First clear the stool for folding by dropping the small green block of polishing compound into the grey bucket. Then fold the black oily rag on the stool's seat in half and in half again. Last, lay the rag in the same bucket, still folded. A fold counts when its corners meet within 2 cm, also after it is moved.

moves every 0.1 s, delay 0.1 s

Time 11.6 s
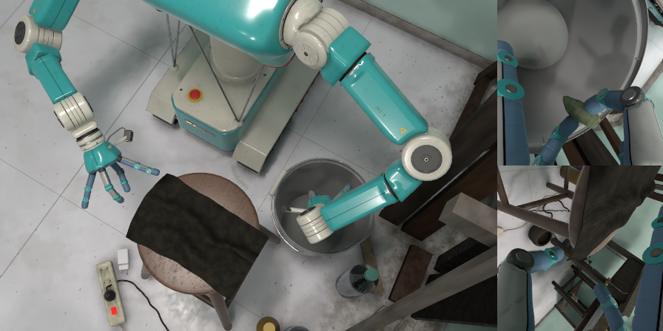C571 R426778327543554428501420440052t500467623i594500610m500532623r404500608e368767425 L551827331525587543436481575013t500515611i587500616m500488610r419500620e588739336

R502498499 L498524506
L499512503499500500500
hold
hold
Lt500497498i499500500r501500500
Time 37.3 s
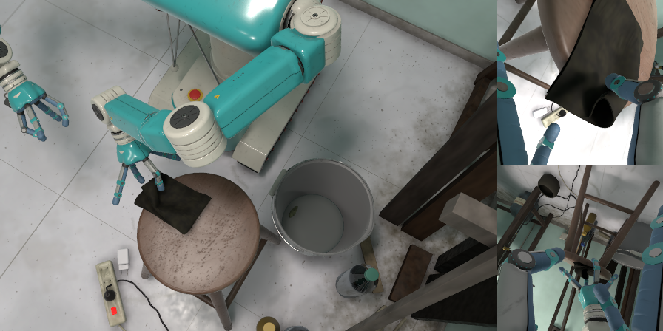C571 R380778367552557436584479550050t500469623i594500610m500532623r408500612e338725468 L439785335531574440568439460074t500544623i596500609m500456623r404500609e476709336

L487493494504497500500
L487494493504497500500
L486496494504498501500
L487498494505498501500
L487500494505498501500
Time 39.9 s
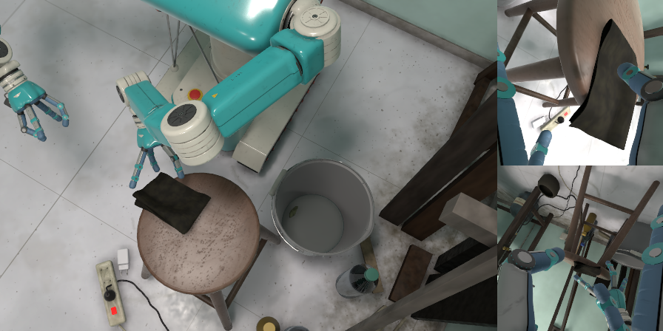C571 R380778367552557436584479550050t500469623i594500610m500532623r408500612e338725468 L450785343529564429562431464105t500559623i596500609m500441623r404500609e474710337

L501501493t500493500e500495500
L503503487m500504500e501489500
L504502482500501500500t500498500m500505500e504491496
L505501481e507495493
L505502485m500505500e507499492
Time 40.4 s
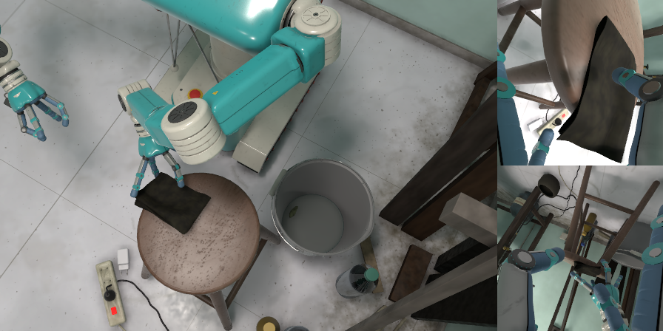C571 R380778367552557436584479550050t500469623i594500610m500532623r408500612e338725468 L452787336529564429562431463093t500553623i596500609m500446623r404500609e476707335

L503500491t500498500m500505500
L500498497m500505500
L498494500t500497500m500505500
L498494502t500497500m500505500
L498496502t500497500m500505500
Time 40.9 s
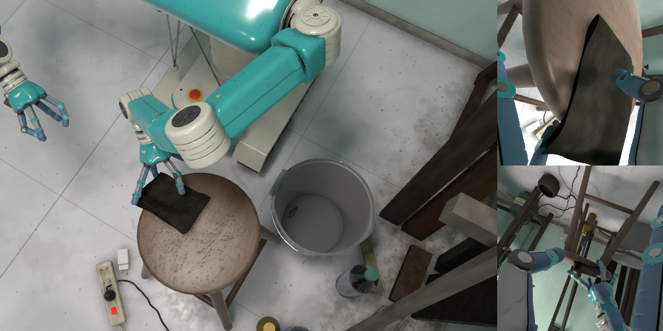C571 R380778367552557436584479550050t500469623i594500610m500532623r408500612e338725468 L452786334529564429562431463083t500550623i596500609m500453623r404500609e477706334

L498496502t500497500m500505500
L498496502t500497500m500505500
L498496502t500497500m500505500
L498496501t500496500m500505500
L498496501t500495500m500505500
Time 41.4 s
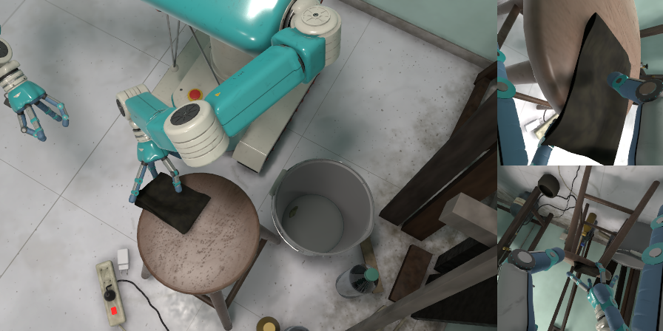C571 R380778367552557436584479550050t500469623i594500610m500532623r408500612e338725468 L451785334529564429562431463072t500545623i596500609m500460623r404500609e477705335

L498496502t500495500m500505500
L498496502t500495500m500505500
L498496501t500495500m500505500
L498496501t500495500m500505500
L498496502t500495500m500505500
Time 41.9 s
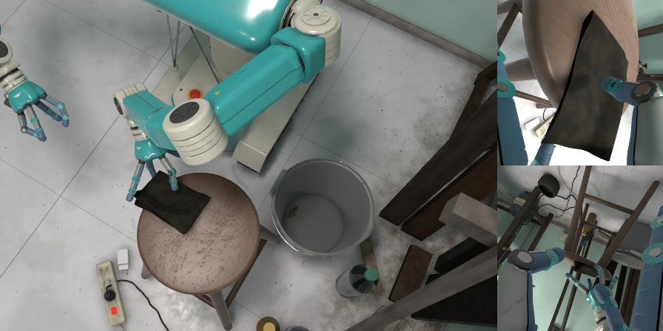C571 R380778367552557436584479550050t500469623i594500610m500532623r408500612e338725468 L449784335529564429562431463058t500538623i596500609m500466623r404500609e476705335

L499496502t500495500m500505500
L499496502t500495500m500505500
L498496502t500495500m500505500
L498497502t500495500m500505500
L498497501t500495500m500505500
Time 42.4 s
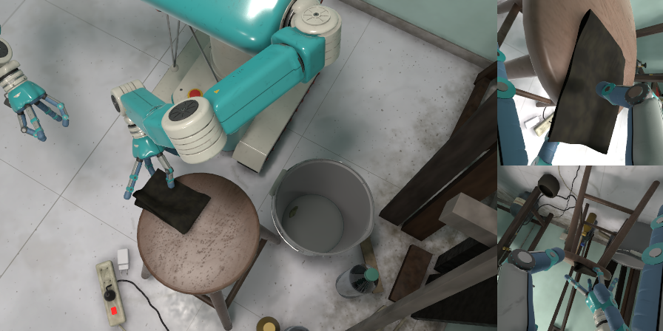C571 R380778367552557436584479550050t500469623i594500610m500532623r408500612e338725468 L448782336529564429562431463044t500530623i596500609m500473623r404500609e476704336

L498496501t500495500m500506500
L498496502t500495500m500506500e497496504
L498496502t500495500m500506500e496494506
Lt500495500m500506500e497494505
L499498502t500495500m500506500
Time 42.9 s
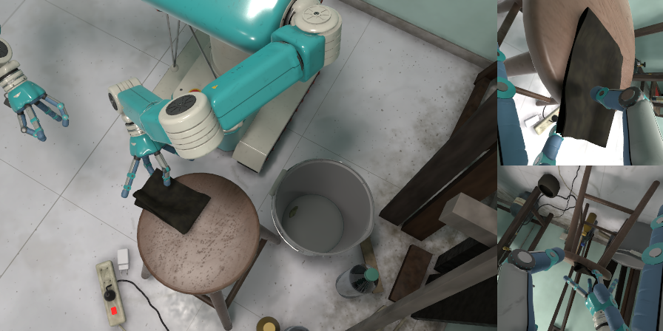C571 R380778367552557436584479550050t500469623i594500610m500532623r408500612e338725468 L447781336529564428562431463028t500523623i596500609m500481624r404500609e475702338

L498500503t500495500m500506500e499506500
L497500502t500495500m500506500e500509498
L498501502t500495500m500506499e500507499
Lt500495500m500506499
L499499501t500495500m500506499
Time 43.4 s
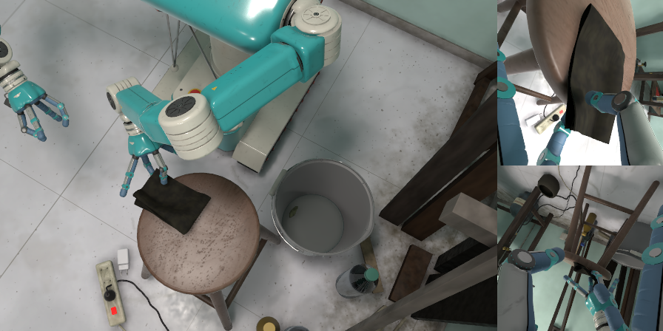C571 R380778367552557436584479550050t500469623i594500610m500532623r408500612e338725468 L446782337529564429562431463013t500515623i596500609m500489623r404500609e474704338

Lt500495500m500505500
L500499501t500495500m500505500
Lt500495500m500505500
Lt500495500m500507502
Lt500494499m500507501
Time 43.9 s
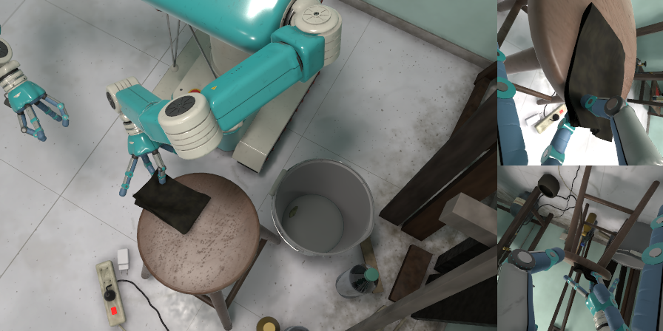C571 R380778367552557436584479550050t500469623i594500610m500532623r408500612e338725468 L446782337529564429562431463003t500510624i596500609m500493625r404500609e474704338

Lt500493499m500509499
Lt500492498
Lt500493496m500513494
Lt500487492i498500502m500523488r502500502
Lt500482488i495500504m500531482r505500505
L500497500i493500506
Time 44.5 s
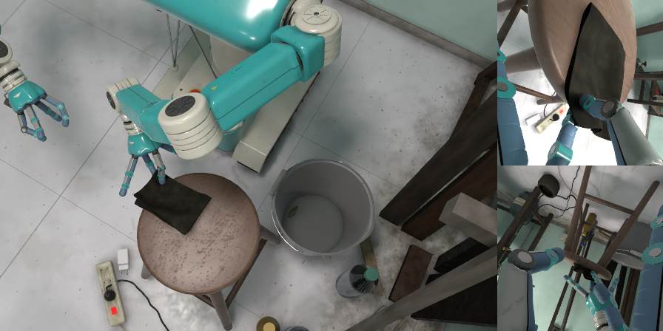C571 R380778367552557436584479550050t500469623i594500610m500532623r408500612e338725468 L446782337529564429562431463001t500509625i594500611m500494628r405500610e474704338

L500495500m500530482r506500505
L501493500i495500504r505500504
L501492499i495500503r505500504e499489503
L501490499i496500503r505500504e498485505
L501490499e499487504
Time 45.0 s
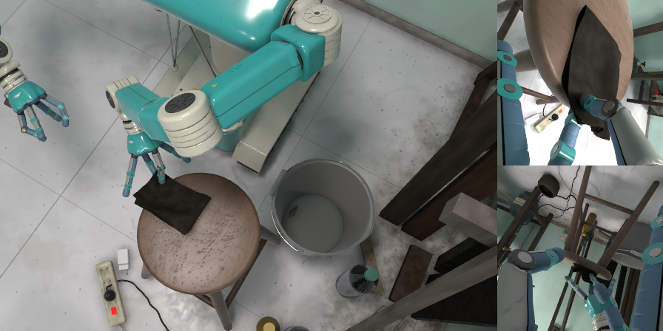C571 R380778367552557436584479550050t500469623i594500610m500532623r408500612e338725468 L446779337529564428562431463000t500510625i586500617m500496627r413500616e474700339

L501494499i496500502
Li499500501
Li499500500
Li498500501
Li501500499r497500498
Li498500501r501500500
Li493500504r505500503
Li492500504
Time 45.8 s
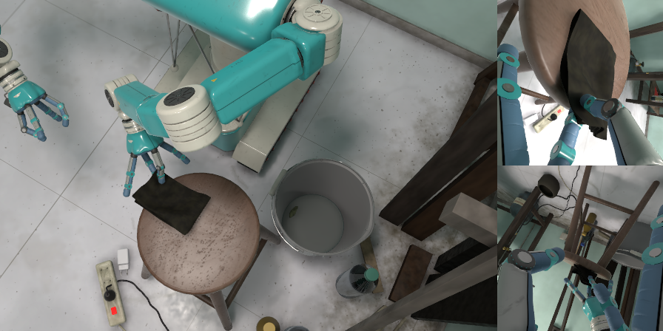C571 R380778367552557436584479550050t500469623i594500610m500532623r408500612e338725468 L446778337529564429562431463000t500510625i583500619m500496627r415500617e474698339

Lr507500504
Li496500502
Li496500501
Li496500501r503500501
hold
Li496500501r503500501
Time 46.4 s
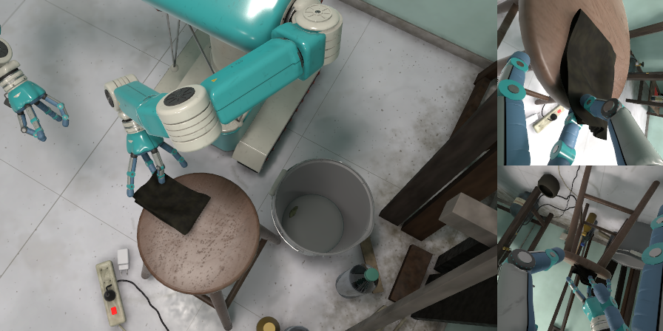C571 R380778367552557436584479550050t500469623i594500610m500532623r408500612e338725468 L446778337529564429562431463000t500510625i570500624m500496627r425500622e474698339

Li496500501r504500501
Li496500501
Li496500501r504500501
L500497500i496500501r504500501
L501489499502499502500r504500501
L502479497506499504500i497500500r504500501
L505470493509498507500r504500501
L508465488512497508500i498500500r504500501
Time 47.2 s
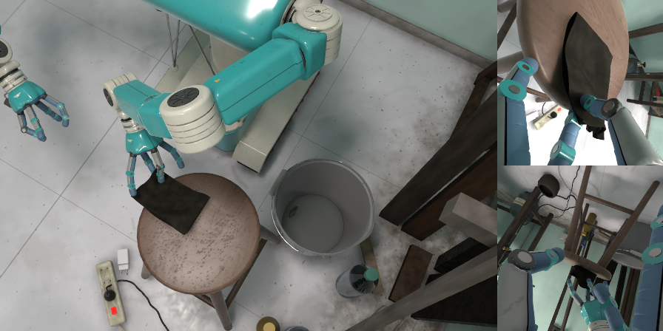C571 R380778367552557436584479550050t500469623i594500610m500532623r408500612e338725468 L447772336526569433565436460000t500510625i564500625m500496627r432500624e481692334

L510461483515497510500i497500500r504500501
L512460479516497511500i497500500
L513460477517496512500i497500500r503500500e559477477
L513460477517496512500i497500500
L512461478516496512500i497500500r502500500
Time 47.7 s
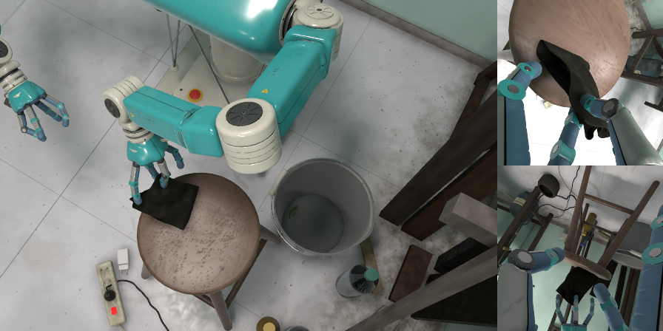C571 R380778367552557436584479550050t500469623i594500610m500532623r408500612e338725468 L452752326513589457579464450000t500509625i560500625m500496627r437500625e510679321

L512463479515497511500i497500500r503500500
L509470483512498508500i497500500
L507479488508498506500i497500500r503500500
L504488494504498503500i497500500r503500500
Li497500500r503500500
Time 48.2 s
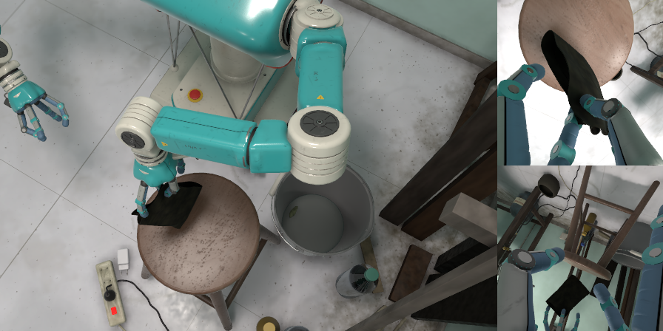C571 R380778367552557436584479550050t500469623i594500610m500532623r408500612e338725468 L457737317499597477585489448000t500509625i556500625m500496627r441500625e529677318

L500498501500500500500i497500500r503500500
Lr503500500
L500499501i498500499
Li498500499r503500500
Li498500499
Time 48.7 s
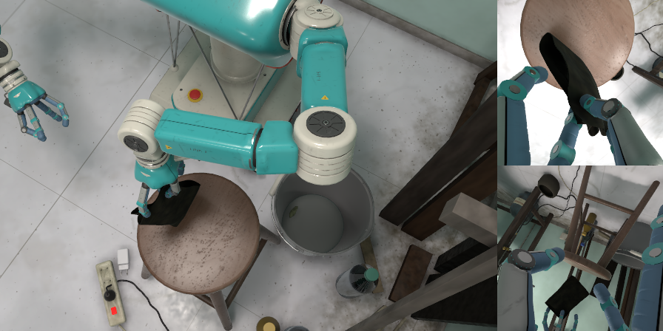C571 R380778367552557436584479550050t500469623i594500610m500532623r408500612e338725468 L457737317499597478585489449000t500509625i552500624m500496627r444500625e529677318

L500500501i497500499
Li497500499r502500499
hold
Lr502500499
Lr503500499
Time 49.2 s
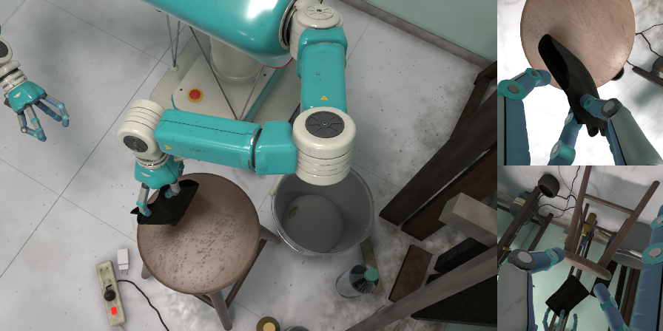C571 R380778367552557436584479550050t500469623i594500610m500532623r408500612e338725468 L457737317499597478585489449000t500509625i548500623m500496627r448500624e528678318

hold
Lr503500499
hold
hold
Lr501500500
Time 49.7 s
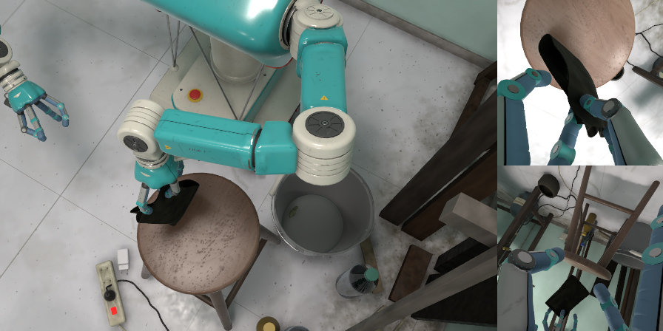C571 R380778367552557436584479550050t500469623i594500610m500532623r408500612e338725468 L457737317499597478585489449000t500509625i548500623m500496627r451500623e528678318

hold
hold
hold
hold
hold
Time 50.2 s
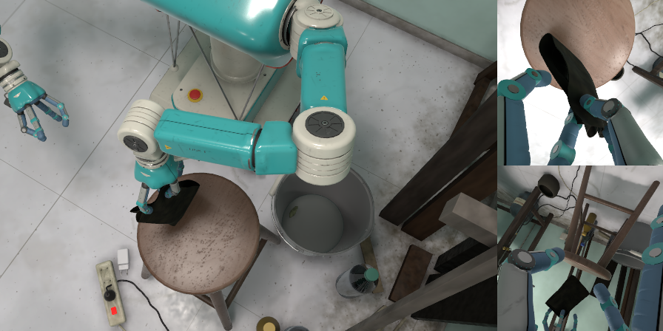C571 R380778367552557436584479550050t500469623i594500610m500532623r408500612e338725468 L457737317499597478585489449000t500509625i548500623m500496627r452500623e528677318

hold
hold
L511500498501496500500
L524501496502491500500
L538503492502486499500e532499500
L548505490502482499500
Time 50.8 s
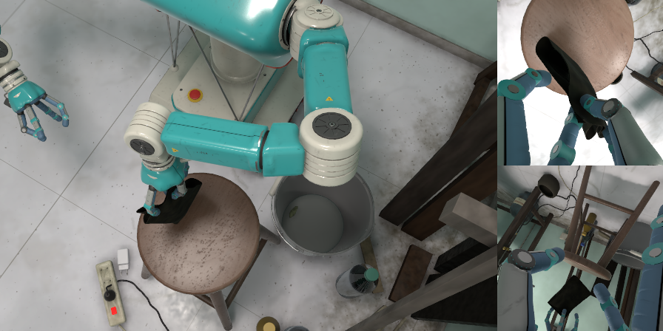C571 R380778367552557436584479550050t500469623i594500610m500532623r408500612e338725468 L464738316501598480589490456000t500509625i548500623m500496627r452500623e536678318

L555506489503479499500
L558508488504478498500
L558506488504478498500
L559506489503477499500
L559509490503477498500e548509517
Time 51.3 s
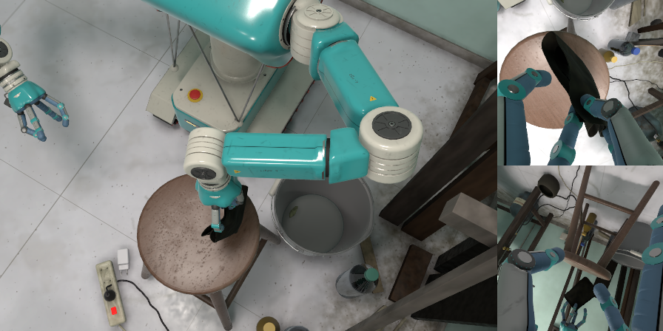C571 R380778367552557436584479550050t500469623i594500610m500532623r408500612e338725468 L494742310510599488599489493000t500509625i548500623m500496627r452500623e563683322

L558513492504478498500e544509520
L556518496504478498500
L554524501503478499500
L549530507503480499500
L546535511503481498500
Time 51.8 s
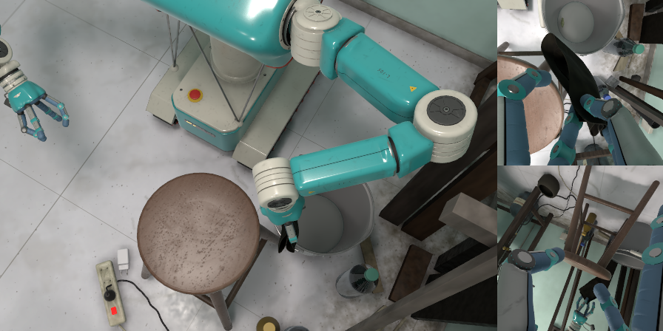C571 R380778367552557436584479550050t500469623i594500610m500532623r408500612e338725468 L524753308514599500593487533000t500509625i548500623m500496627r452500623e585690334

L542540514503482498500
L538542517502483499500
L537542518502484499500
L536543519503484499500
L532545518503486498500
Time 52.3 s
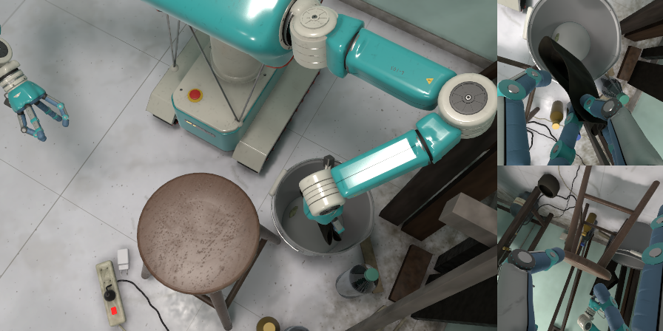C571 R380778367552557436584479550050t500469623i594500610m500532623r408500612e338725468 L546776317515598510578482560000t500509625i548500623m500496627r452500623e596694344

L527546516503488498500
L519546514503491498500
L513547512503493497500
L506547510503496496500
L501546509504499497500
